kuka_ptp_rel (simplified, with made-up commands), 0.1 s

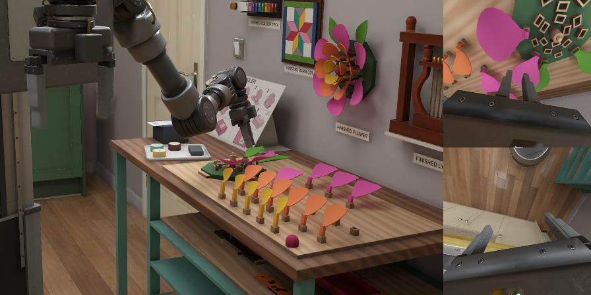R joints 124 36 -118 108 -75 24 159, 505 -278 1261, 0 0 -100, 0 100 0, 110. L joints 13 29 105 83 -9 -105 -75, 111 788 973, 28 13 -95, -35 94 3, 22. Torso joints 927. Base. Camera 1203 -893 1432, -57 79 -23, 81 59 2

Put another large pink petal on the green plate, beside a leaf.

R: PTP_REL {A1 0.02, A2 -0.03, A3 0.03, A4 0.07, A5 -0.01, A6 0.00, A7 0.10}
L: PTP_REL {A1 0.06, A2 -2.70, A3 -3.72, A4 3.09, A5 1.95, A6 0.58, A7 5.64}
